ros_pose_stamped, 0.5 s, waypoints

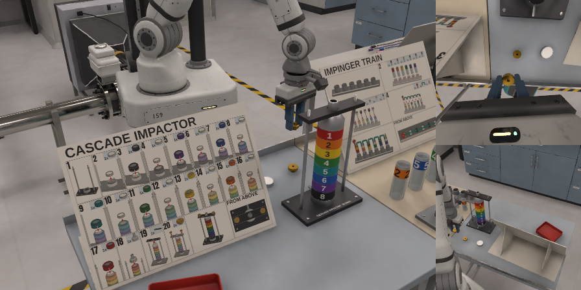R 352 305 126, 0 0 -100, 36 -93 0, 27. Base. Camera 1304 -193 683, -83 24 -51, 30 95 -3
pose: {position: {x: 0.3516, y: 0.3050, z: 0.1261}, orientation: {x: -0.983, y: -0.183, z: -0.003, w: 0.002}}
gripper: {position: 0.0269}
base: {forward: 0.0000, left: 0.0000, turn_left: 0.000}

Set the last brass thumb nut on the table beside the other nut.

pose: {position: {x: 0.3444, y: 0.3006, z: 0.0236}, orientation: {x: -0.993, y: -0.116, z: -0.004, w: 0.005}}
gripper: {position: 0.0000}
base: {forward: 0.0003, left: 0.0000, turn_left: 0.000}
